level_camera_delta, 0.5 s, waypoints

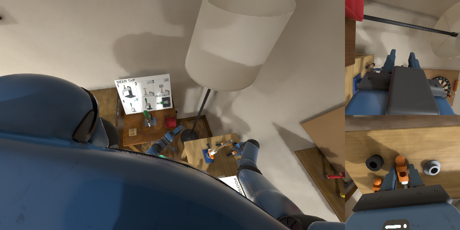R 522 975 193, 0 100 0, 31 0 -95, 37. L 59 788 325, 77 -12 63, -9 -99 -8, 38. Base. Camera 996, 0 87 49, 100 0 0

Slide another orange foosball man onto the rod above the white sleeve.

R500502500500500499463 L500499500500501500500 B500500500
